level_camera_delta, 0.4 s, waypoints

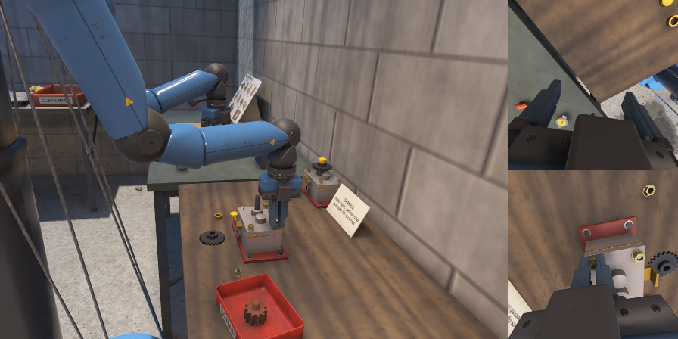R 76 429 763, 0 100 0, -98 0 -21, 12. L -113 346 1130, 0 100 0, -53 0 -85, 94. Base. Camera 517, 2 36 93, 100 -4 0

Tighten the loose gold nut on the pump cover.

R499499501500559500515 L500500500 B500500500
